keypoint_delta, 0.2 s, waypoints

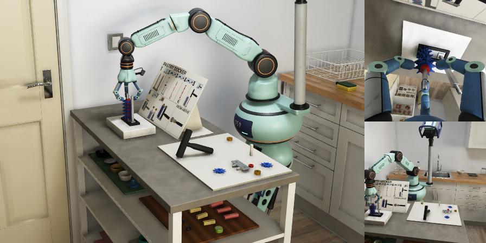R -247 716 2326, 0 100 0, 19 0 -98, 47, tips 0 -32 133, 27 16 133, -27 15 132. Base. Camera 1717, 0 33 94, 100 -1 0

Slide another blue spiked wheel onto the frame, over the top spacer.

R500478500500501504501501495t500499500i500500499m499500500
